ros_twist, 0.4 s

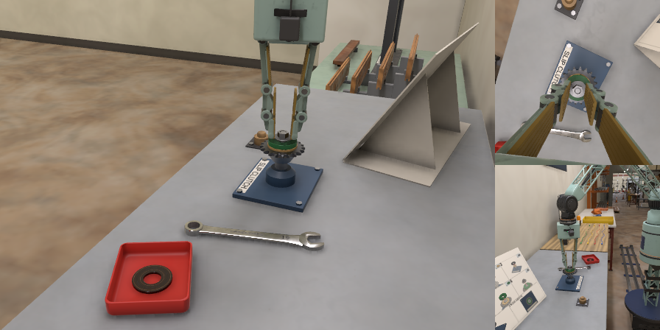R 675 659 132, 0 0 -100, 96 26 0, 30. Camera 874 -124 457, -29 84 -46, 94 33 2

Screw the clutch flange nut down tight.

twist: {linear: {x: 0.000, y: 0.000, z: -0.001}, angular: {x: 0.00, y: 0.00, z: 1.50}}
gripper: {position: 0.030}
